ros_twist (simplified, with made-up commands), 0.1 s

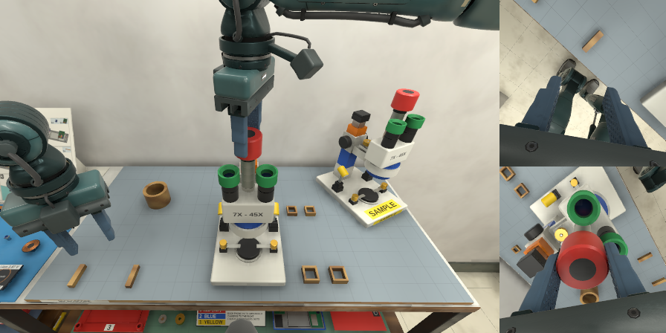R 436 -10 1145, 3 0 -100, -92 40 -3, 46. L 352 266 1002, 0 0 -100, 48 -88 0, 46. Base. Head -2 38. Camera 116 -3 1336, 79 -3 -61, -3 -100 0

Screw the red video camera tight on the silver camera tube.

right_twist: {linear: {x: -0.001, y: 0.008, z: -0.001}, angular: {x: 0.11, y: 0.06, z: -2.04}}
right_gripper: {position: 0.040}
left_twist: {linear: {x: 0.000, y: 0.000, z: 0.000}, angular: {x: 0.00, y: 0.00, z: 0.00}}
left_gripper: {position: 0.046}
cmd_vel: {linear: {x: 0.000, y: 0.000}, angular: {z: 0.00}}
head: {pan: 0.00, tilt: 0.00}
